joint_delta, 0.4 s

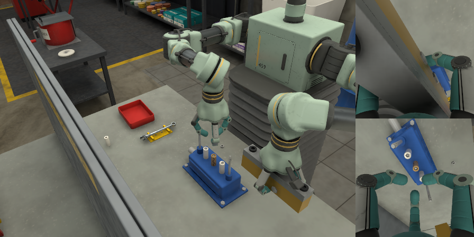R joints 96 -2 -84 81 -125 119 103, 468 103 189, -1 0 -100, -50 86 0, 29, tips 0 -23 132, 20 11 133, -20 11 133. L joints 105 61 -96 108 -120 114 9, 465 344 185, 4 -1 -100, 100 0 4, 26, tips 0 21 133, 19 -11 133, -19 -10 132. Torso joints 325. Base. Camera 893 621 777, -40 -69 -60, -83 55 -7

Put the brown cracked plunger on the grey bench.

R501488500489498496503499t500500500i500500500m500499500 L512508497496497510482485t500491494i497504497m504506496 B500500500
